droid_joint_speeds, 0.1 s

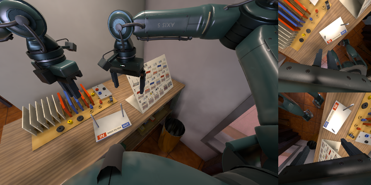R joints 117 21 -99 98 -65 88 -72, 412 -40 263, -1 -1 -100, 54 84 -1, 104. L joints 125 42 -105 111 -63 90 34, 394 155 281, 1 0 -100, -53 -85 -1, 17. Torso joints 419. Base. Camera 111 -18 503, 73 -16 -67, -21 -98 0

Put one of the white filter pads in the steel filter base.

[-0.05, -0.41, -0.17, -0.32, 0.03, -0.19, 0.77, 0.05, -0.03, 0.53, -0.19, 0.06, -0.34, -0.01, 0.15, 0.85, 0.002, 0.000, 0.000, 0.00]
